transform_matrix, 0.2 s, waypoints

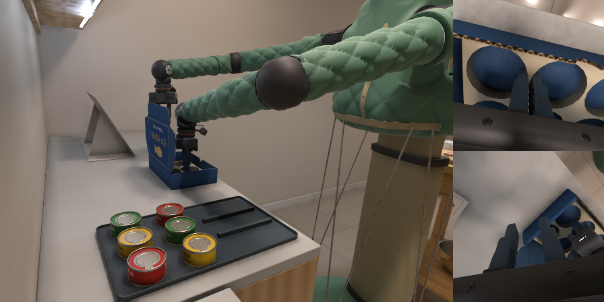R 804 -383 1022, -3 12 -99, -93 35 7, 28. L 734 -223 868, -1 0 -100, -24 97 0, 4. Base. Camera 904 800 1204, -30 -92 -25, -95 30 5
right matrix: -0.356 -0.934 -0.030 0.804 -0.929 0.351 0.118 -0.383 -0.100 0.070 -0.993 1.022; gripper: 0.028
left matrix: -0.970 -0.245 -0.005 0.734 -0.245 0.970 0.001 -0.223 0.005 0.003 -1.000 0.868; gripper: 0.004
base: 0.000 0.000 0.000

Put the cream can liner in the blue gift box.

right matrix: -0.356 -0.934 -0.029 0.803 -0.929 0.351 0.117 -0.383 -0.099 0.069 -0.993 1.022
left matrix: -0.970 -0.244 -0.005 0.734 -0.244 0.970 0.003 -0.222 0.004 0.004 -1.000 0.867; gripper: 0.044
